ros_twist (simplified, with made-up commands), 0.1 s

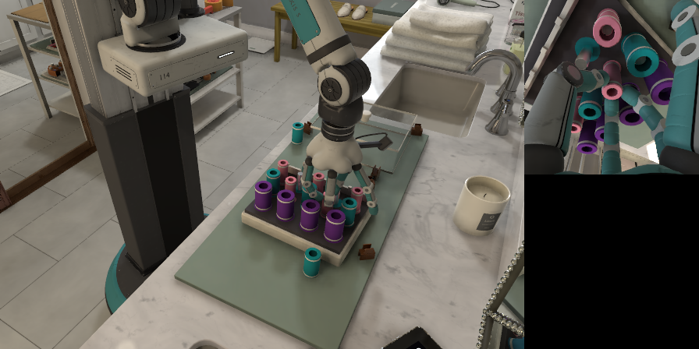R 598 41 107, 0 0 -100, 0 -100 0, 21, tips 0 -18 146, 89 -29 145, 12 15 146, -11 15 146, -89 -29 146. Base. Camera 970 -501 672, -57 54 -62, 69 73 0

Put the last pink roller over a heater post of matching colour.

twist: {linear: {x: 0.000, y: 0.000, z: 0.000}, angular: {x: 0.00, y: 0.00, z: 0.00}}
gripper: {position: 0.025}
thumb: {thumb_x: 0.000, thumb_y: -0.029, thumb_z: 0.008}
index: {index_x: 0.000, index_y: 0.000, index_z: 0.000}
middle: {middle_x: 0.009, middle_y: 0.024, middle_z: 0.010}
ring: {ring_x: -0.011, ring_y: 0.012, ring_z: 0.009}
little: {little_x: 0.000, little_y: 0.000, little_z: 0.000}
cmd_vel: {linear: {x: 0.000, y: 0.000}, angular: {z: 0.00}}
